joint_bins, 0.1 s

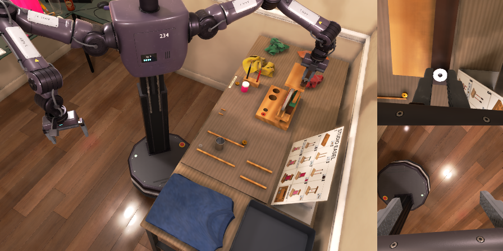R joints 12 118 -19 129 -68 17 125, 321 -400 1159, 0 0 -100, 0 -100 0, 110. L joints 11 110 -44 65 -68 31 15, 248 738 1132, -1 0 -100, 73 69 0, 19. Torso joints 900. Base. Camera 999 -154 2000, -57 21 -80, 30 95 3

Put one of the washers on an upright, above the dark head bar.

128 128 128 128 128 128 128 255 128 128 128 128 128 128 127 0 128 128 128 128
